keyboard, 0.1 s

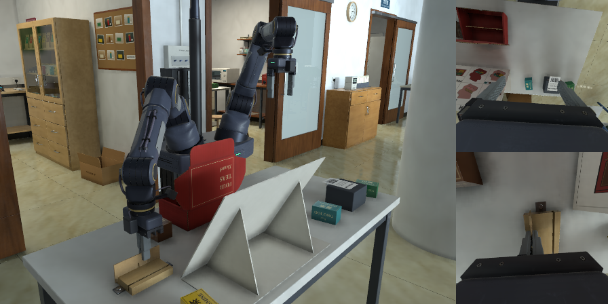R -212 490 802, 0 100 0, 73 0 -69, 2. L 190 120 1262, 0 100 0, 68 0 73, 110. Base. Camera 538, 0 26 97, 100 -1 0

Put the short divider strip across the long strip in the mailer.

R> r6 x1
